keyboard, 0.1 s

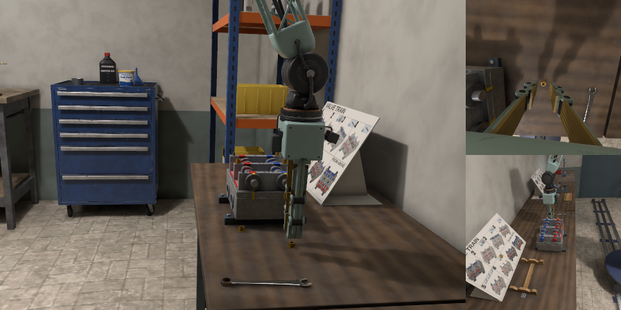R 150 370 899, 0 100 0, 3 0 -100, 34. Base. Camera 427, 1 23 97, 100 -3 0

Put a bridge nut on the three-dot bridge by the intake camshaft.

> f5 q2
